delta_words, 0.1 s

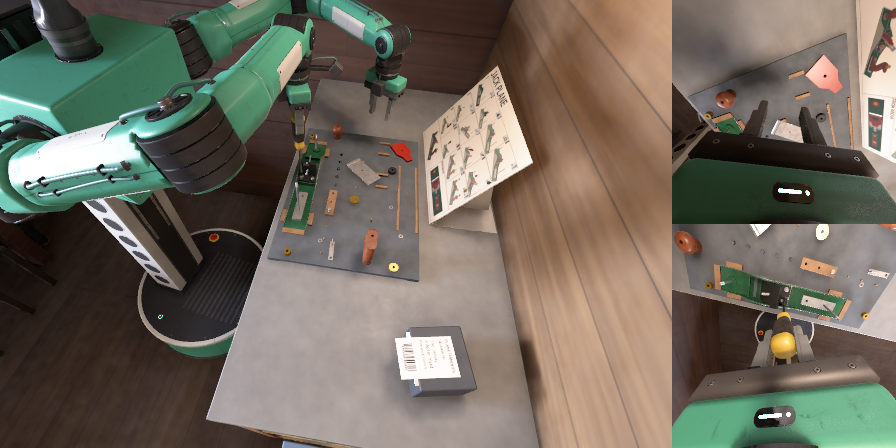R -75 492 669, -1 100 0, 27 1 -96, 28. L 161 571 850, 1 100 0, 78 -1 -62, 47. Base. Camera 716, 3 81 59, 100 -4 0

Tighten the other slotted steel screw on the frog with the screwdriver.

R down 2 away 1 cw 26 tipright 1 close 28 L right 0 B500500500
